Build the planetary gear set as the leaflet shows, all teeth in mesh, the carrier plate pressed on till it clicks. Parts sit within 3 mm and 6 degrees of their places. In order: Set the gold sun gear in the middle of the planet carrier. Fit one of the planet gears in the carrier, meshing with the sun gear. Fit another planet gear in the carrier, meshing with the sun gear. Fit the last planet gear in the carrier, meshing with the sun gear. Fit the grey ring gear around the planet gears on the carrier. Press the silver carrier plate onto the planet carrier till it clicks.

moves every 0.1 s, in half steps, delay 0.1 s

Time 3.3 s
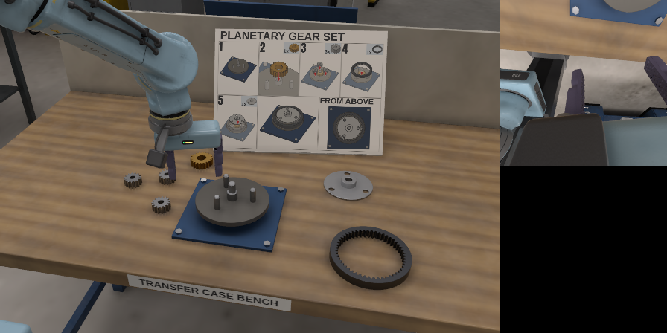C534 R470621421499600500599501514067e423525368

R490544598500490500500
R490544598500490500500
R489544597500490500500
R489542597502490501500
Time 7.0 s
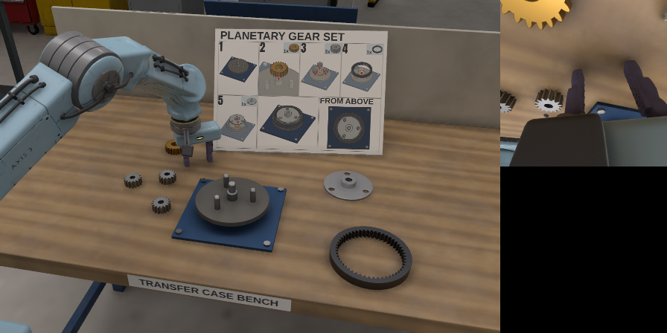C534 R465660489500600500593500536045e438571421

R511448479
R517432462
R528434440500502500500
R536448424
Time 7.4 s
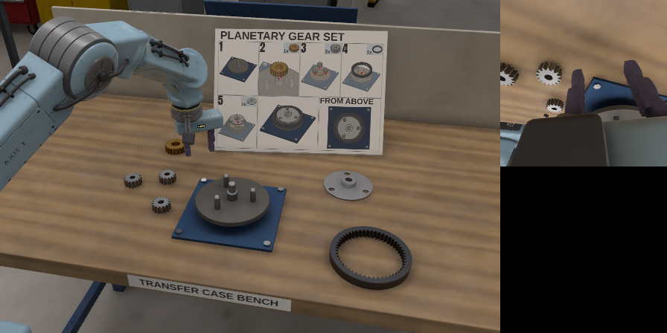C534 R468648483500600500593500536045e439564416

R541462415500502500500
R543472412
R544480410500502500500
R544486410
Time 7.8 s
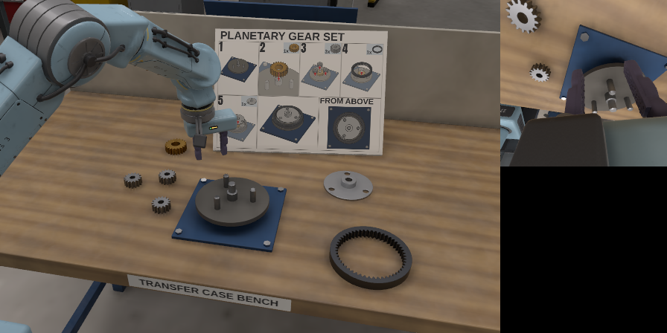C534 R476640464500600500594500535045e441552402

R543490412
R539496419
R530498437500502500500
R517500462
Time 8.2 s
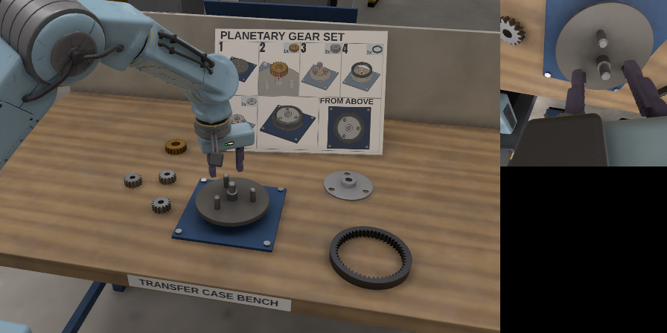C534 R485638446500600500594500534045e444546389

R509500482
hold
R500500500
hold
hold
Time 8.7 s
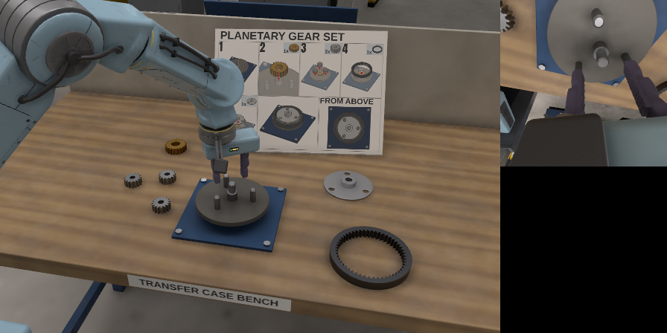C534 R487638442500600500594500534045e445545386

hold
R492500512500496500522
R482498527500492500500
R467496551500484500500
R456496569500478500500
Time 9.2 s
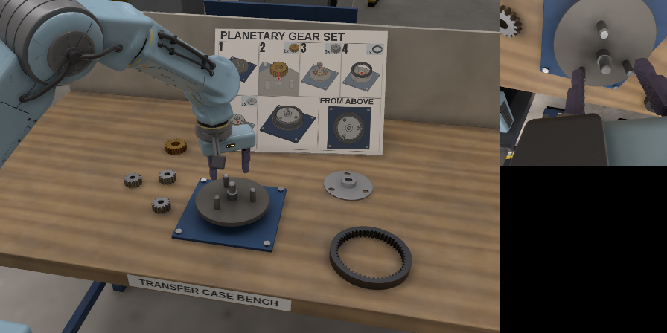C534 R484638446500600500593500537062e444545387

R449500582498474499500
R446502585498474499500
R445504586500474500500
R446506585502472501500e491530549
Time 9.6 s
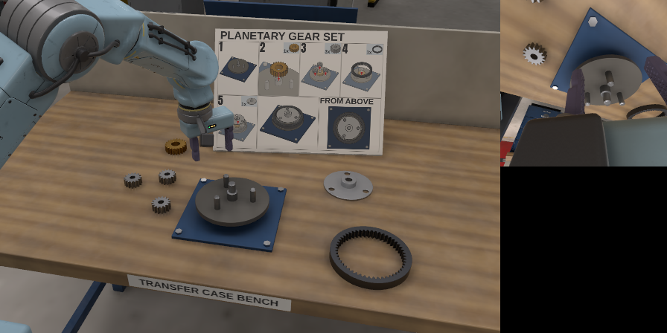C534 R473638464500600499584500555067e441549397

R446512585500472500500e492536552
R446516585500474500500
R446520585500474500500
R448526581500474500500
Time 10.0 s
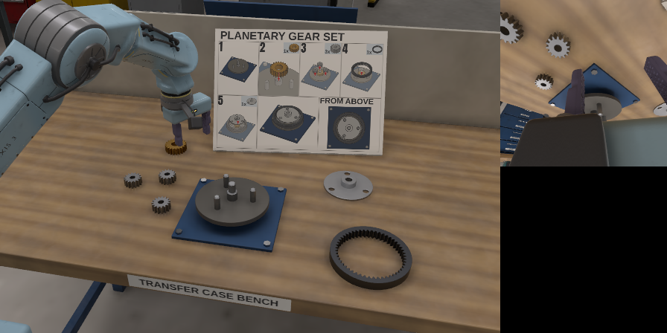C534 R461640482500600500571500571067e438556409

R451534578500474500500
R456538569502476501500
R467532551503482499500
R480520530501488498500
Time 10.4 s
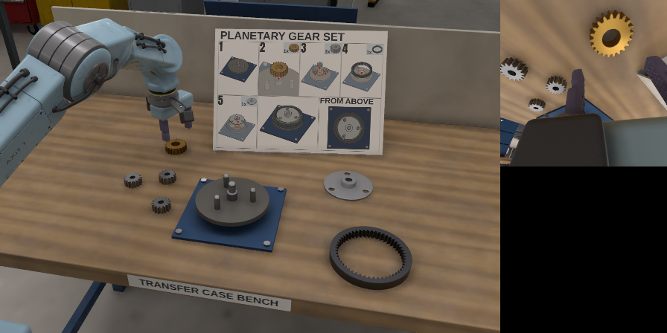C534 R451648498500600500557501582067e433568423

R491508513
hold
hold
R500500500
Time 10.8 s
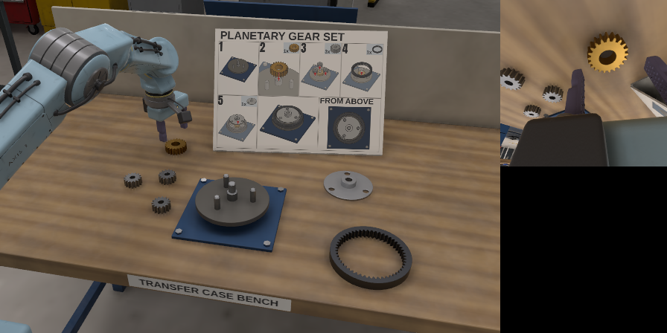C534 R449650501500600500554500584067e432572426

hold
hold
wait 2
R502518501
R503536499
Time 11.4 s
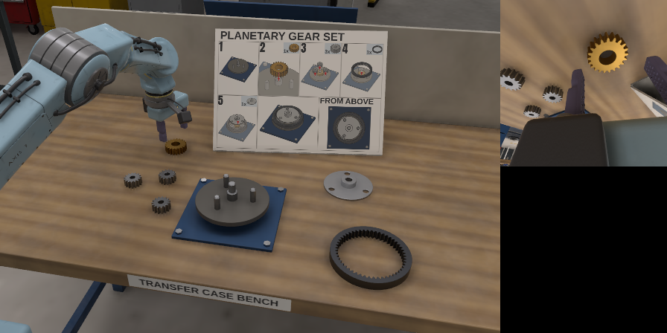C534 R449650501500600500554500584067e432572426

R503542499
R501536498
R500528500
R500520500
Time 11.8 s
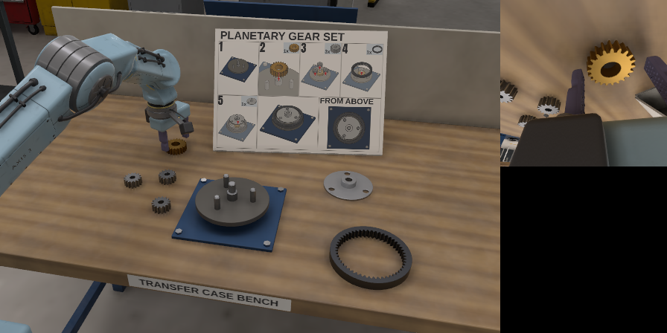C534 R450657501500600500554500584067e433575427

R500510500
hold
hold
R500500500500502500478
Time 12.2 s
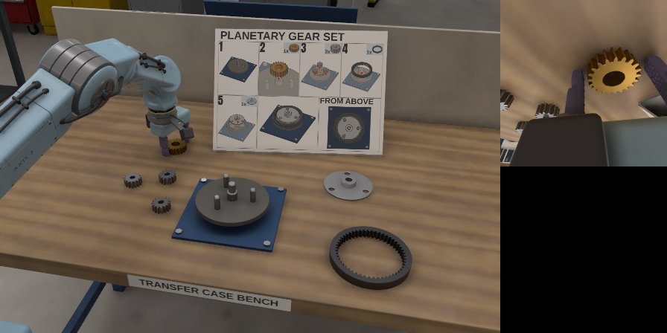C534 R450660501500600500554500584067e433577428

hold
hold
hold
hold
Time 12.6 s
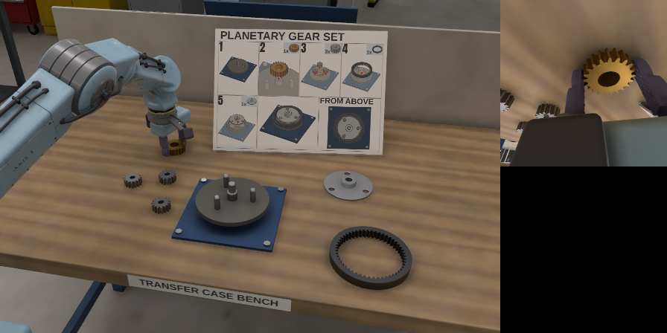C534 R450660501500600500554500584053e433577428

hold
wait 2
R501486498500498500500
R504470493500494500500
R516446477502492501500
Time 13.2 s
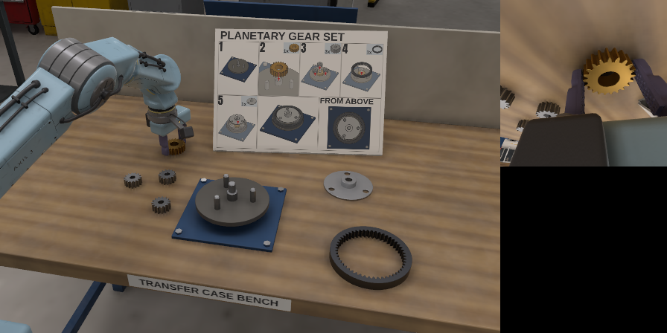C534 R450658501500600500553500585053e433576427

R528434458500490500500
R542438439500488500500
R548452428500486500500
R554464420500486500500
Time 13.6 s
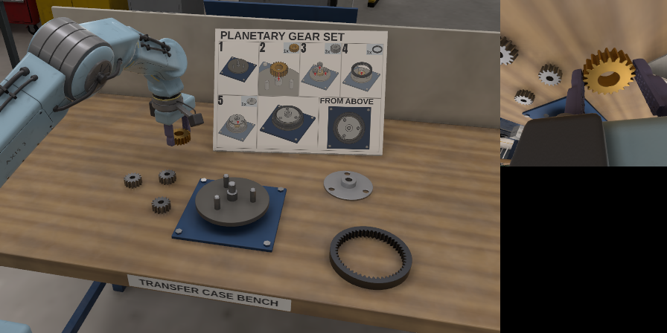C534 R457646490500600500546500589053e436566419

R555470418500486500500
R554478415500488500500
R557484415500488500500e531470430
R557486415500488500500e531476430
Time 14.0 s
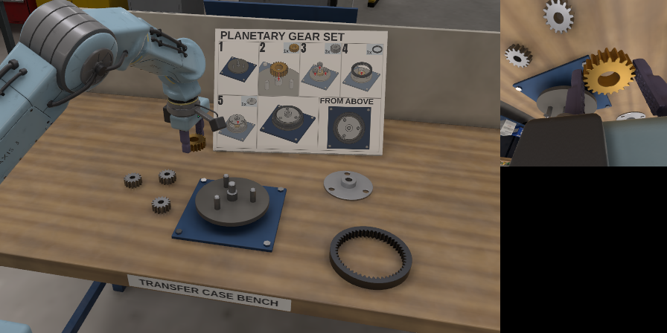C534 R469641472500600500537500593053e442556405

R556488416500486500500
R556492416500486500500
R556494416500488500500
R555496418500488500500
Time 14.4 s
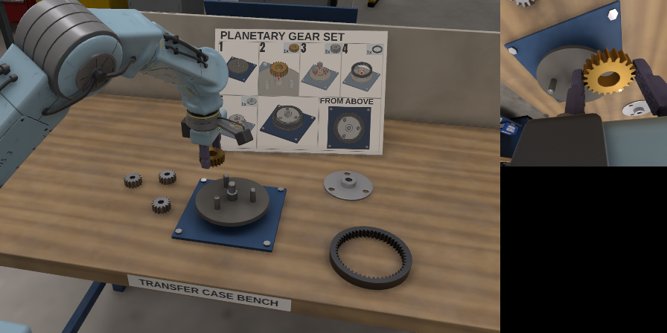C534 R482639452500600500526500597053e449550387

R552496421500488500500
R539498441500490500500
R523498464
R510498485
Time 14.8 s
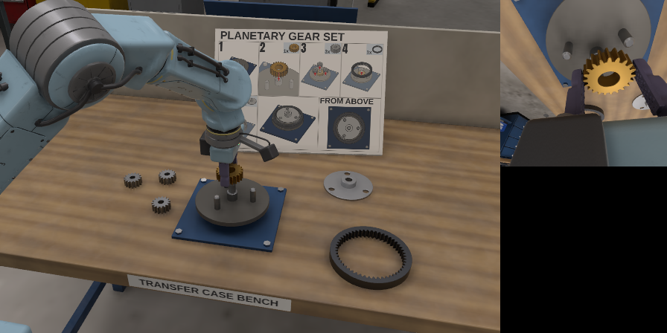C534 R490638439500600500519500598053e452549379

hold
hold
hold
R500518500
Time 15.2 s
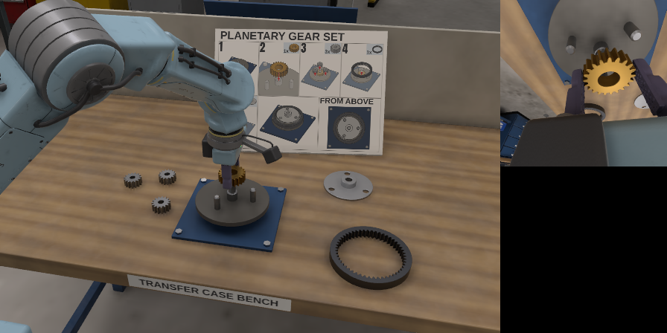C534 R491638438500600500519500598053e452548378

R498536499
R498540499
R500530500
R500526500
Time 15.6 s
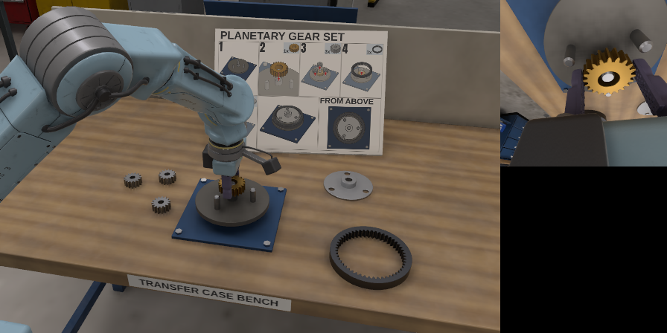C534 R491645438500600500519500598053e454551379

R500524500
R500518500
R500512500500500500510
R500506500500500500508
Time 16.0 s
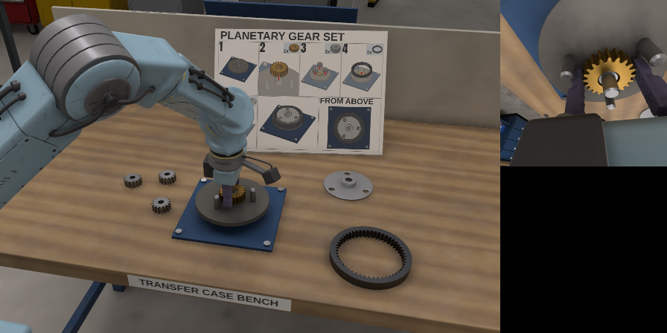C534 R491650438500600500519500598053e456553380

hold
hold
hold
hold
R500488500
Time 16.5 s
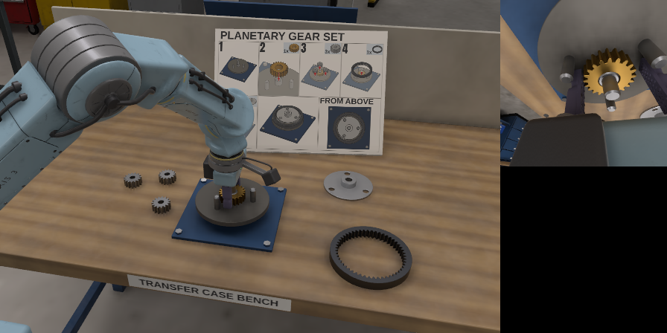C534 R491650438500600500519500598061e456554380

R498470499
R498442499500502500500
R491424500500508500487
R460436504500510500500
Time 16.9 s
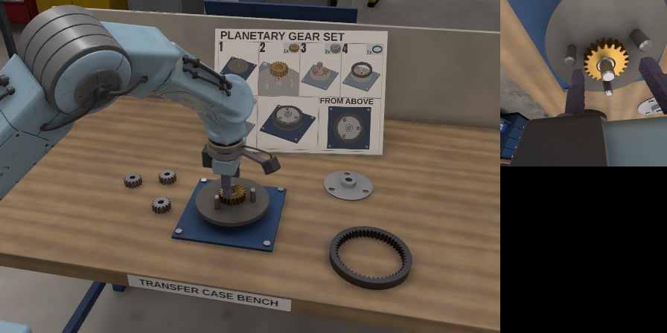C534 R491641438500600500521500598061e454550379

R427464510500512500500
R410490515500512500500e461464502
R403508514500512500500
R404522512500512500500
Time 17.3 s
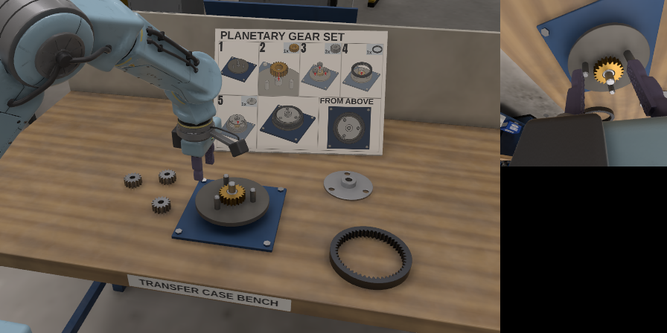C534 R472635440500600500530500595048e443540378

R408532514500512500500
R422546512500510500500
R436558510499510502500
R461550507499508502500
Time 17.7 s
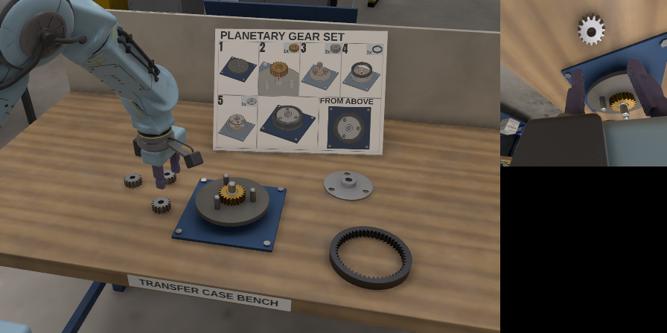C534 R456643443500600500537500593048e438538383

R480534503500506500500
R493518501
hold
hold
